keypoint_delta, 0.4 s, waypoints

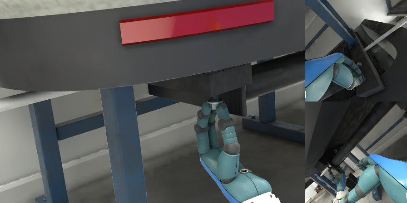R 293 265 643, -86 0 -50, -50 0 86, 96, tips 15 -12 123, 21 106 124, 4 106 125. L 73 191 607, -1 -100 0, 43 -1 -90, 6, tips 15 -36 123, 23 -58 124, 6 -56 123. Base. Camera 363, -3 27 96, 99 11 0

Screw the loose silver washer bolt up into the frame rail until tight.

R500500500i500500501 L496500501510500521493500479t503479491i498511496m499506497
